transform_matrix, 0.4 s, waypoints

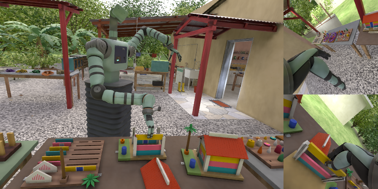R 473 -355 844, 2 -4 -100, 45 -89 4, 2, tips 13 32 104, 18 46 106, 3 47 105. L 435 354 1231, 0 0 -100, -100 0 0, 81, tips 13 10 103, 18 -89 104, 3 -90 105. Base. Camera 679 -1042 1280, -35 90 -27, 92 38 6
right matrix: 0.892 0.452 0.018 0.473 0.452 -0.891 -0.038 -0.355 -0.002 0.042 -0.999 0.844; gripper: 0.002; thumb: 0.013 0.032 0.104; index: 0.018 0.046 0.106; middle: 0.003 0.047 0.105
left matrix: 0.001 -1.000 0.002 0.435 -1.000 -0.001 0.001 0.354 -0.001 -0.002 -1.000 1.231; gripper: 0.081; thumb: 0.013 0.010 0.103; index: 0.018 -0.089 0.104; middle: 0.003 -0.090 0.105
base: 0.000 0.000 0.000

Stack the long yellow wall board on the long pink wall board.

right matrix: 0.892 0.453 0.011 0.473 0.453 -0.891 -0.031 -0.355 -0.004 0.033 -0.999 0.812; gripper: 0.000; thumb: 0.014 0.041 0.101; index: 0.017 0.038 0.102; middle: 0.004 0.045 0.104
left matrix: 0.001 -1.000 0.002 0.435 -1.000 -0.001 0.000 0.354 0.000 -0.002 -1.000 1.231
